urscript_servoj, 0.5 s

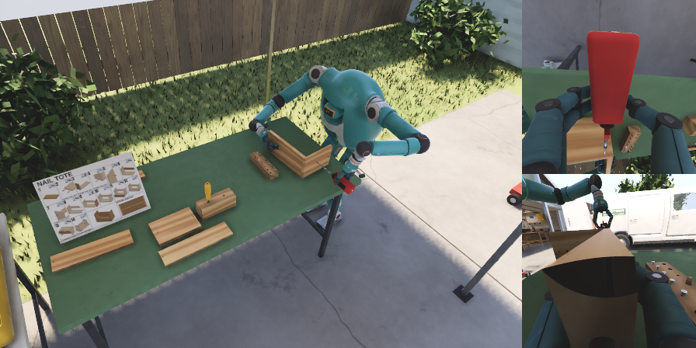R joints 48 39 -28 79 136 -65 -1, 497 -44 84, -6 100 -1, 100 6 -1, 11, tips 0 -16 145, 12 12 146, -12 12 146. L joints 29 95 -2 107 102 -79 -152, 446 407 147, 16 -21 -96, 99 7 15, 35, tips 0 26 145, 12 -26 146, -12 -26 146. Torso joints 424. Base. Camera 1545 1197 1359, -44 -58 -68, -83 56 5
servoj([0.8453, 0.6853, -0.4918, 1.3864, 2.3700, -1.1419, -0.0201]) # right
rq_move(233) # right
set_thumb([0.000, -0.016, 0.145]) # right
set_index([0.012, 0.012, 0.146]) # right
set_middle([-0.012, 0.012, 0.146]) # right
servoj([0.5023, 1.6520, -0.0403, 1.8723, 1.7758, -1.3854, -2.6550]) # left
rq_move(184) # left
set_thumb([0.000, 0.026, 0.145]) # left
set_index([0.012, -0.026, 0.146]) # left
set_middle([-0.012, -0.026, 0.146]) # left
set_torso([0.424])
set_base([0.000, 0.000, 0.0000])

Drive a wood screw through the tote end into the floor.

servoj([0.8446, 0.6853, -0.4914, 1.3867, 2.3698, -1.1410, -0.0206]) # right
rq_move(255) # right
set_thumb([0.000, 0.022, 0.120]) # right
set_index([0.012, -0.018, 0.129]) # right
set_middle([-0.012, -0.016, 0.131]) # right
servoj([0.6114, 1.5253, -0.2012, 1.8873, 1.6219, -1.3624, -2.5968]) # left
rq_move(214) # left
set_thumb([0.000, -0.012, 0.127]) # left
set_index([0.012, 0.007, 0.131]) # left
set_middle([-0.012, 0.007, 0.131]) # left
